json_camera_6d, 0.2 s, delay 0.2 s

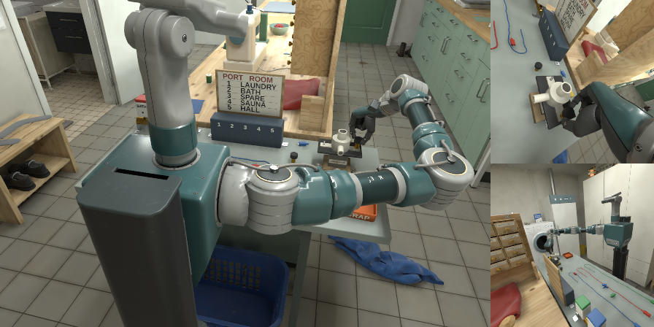R 362 -81 1067, -1 81 59, -52 -50 69, 13, tips 19 27 124, 16 67 125, 7 43 69, -9 40 60, -21 40 55. Base. Camera 1558, 0 -82 -58
{"arm": {"position": [0.362, -0.081, 1.067], "rotation": [-0.855, 0.299, -0.423, -0.518, -0.503, 0.692], "gripper": 0.013, "thumb": [0.019, 0.027, 0.124], "index": [0.016, 0.067, 0.125], "middle": [0.007, 0.043, 0.069], "ring": [-0.009, 0.040, 0.060], "little": [-0.021, 0.040, 0.055]}, "base": [0.000, 0.000, 0.000]}

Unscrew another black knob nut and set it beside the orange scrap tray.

{"arm": {"position": [0.361, -0.081, 1.065], "rotation": [-0.980, -0.122, 0.159, 0.201, -0.570, 0.796], "gripper": 0.011, "thumb": [0.018, 0.029, 0.124], "index": [0.016, 0.067, 0.125], "middle": [0.007, 0.043, 0.070], "ring": [-0.010, 0.040, 0.060], "little": [-0.021, 0.040, 0.055]}, "base": [0.000, 0.000, 0.000]}
